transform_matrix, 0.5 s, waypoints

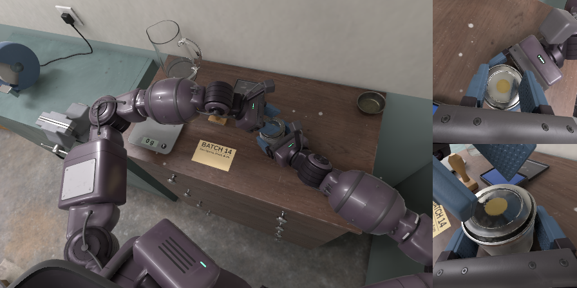R 695 -70 983, 55 80 -25, 82 -57 -1, 78. L 697 -68 1055, 19 -74 -64, -97 -25 0, 45. Camera 334 -170 1713, 34 31 -89, 36 -92 -18
right matrix: 0.152 0.822 0.548 0.695 0.203 -0.569 0.797 -0.070 0.967 -0.010 -0.253 0.983; gripper: 0.078
left matrix: 0.158 -0.969 0.187 0.697 -0.621 -0.245 -0.745 -0.068 0.768 0.002 -0.640 1.055; gripper: 0.045

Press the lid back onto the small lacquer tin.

right matrix: 0.158 0.823 0.546 0.682 0.205 -0.569 0.797 -0.087 0.966 -0.014 -0.259 0.992; gripper: 0.094
left matrix: 0.157 -0.967 0.200 0.681 -0.624 -0.254 -0.739 -0.011 0.766 -0.009 -0.643 1.133; gripper: 0.082
